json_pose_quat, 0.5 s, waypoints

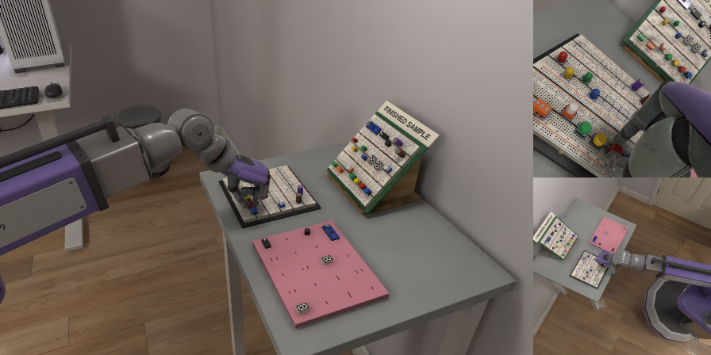R 605 340 831, 0 0 -100, 96 29 0, 0, tips 15 37 121, 16 60 122, 7 33 78, -8 30 71, -17 31 63. Camera 597 -387 1379, 5 83 -56, 100 -7 -1
{"arm": {"position": [0.605, 0.340, 0.831], "rotation": [0.001, 0.595, 0.804, 0.000], "gripper": 0.000, "thumb": [0.015, 0.037, 0.121], "index": [0.016, 0.060, 0.122], "middle": [0.007, 0.033, 0.078], "ring": [-0.008, 0.030, 0.071], "little": [-0.017, 0.031, 0.063]}}

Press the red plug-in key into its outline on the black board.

{"arm": {"position": [0.606, 0.339, 0.828], "thumb": [0.016, 0.039, 0.120], "index": [0.017, 0.057, 0.121], "middle": [0.007, 0.032, 0.071], "ring": [-0.008, 0.029, 0.065], "little": [-0.017, 0.031, 0.058]}}
